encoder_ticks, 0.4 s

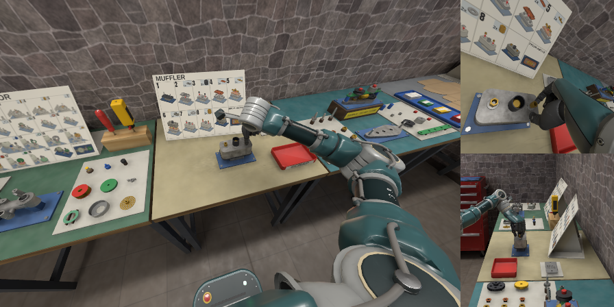R joints 61 53 -58 115 40 -96 75, 550 -219 111, 1 1 -100, 89 -45 0, 9, tips 14 30 124, 15 66 126, 7 43 74, -10 40 66, -21 39 59. Torso joints 689. Base. Head -16 49. Camera 127 -28 548, 63 -18 -75, -28 -96 0
2740,2654,1389,3357,2508,953,2906,9,14,30,124,15,66,126,7,43,74,-10,40,66,-21,39,59,689,0,0,2048,1865,2601

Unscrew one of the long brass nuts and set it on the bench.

2757,2654,1378,3320,2507,961,2914,7,15,30,124,16,63,125,7,43,74,-10,40,65,-21,39,59,688,0,0,2050,1866,2601
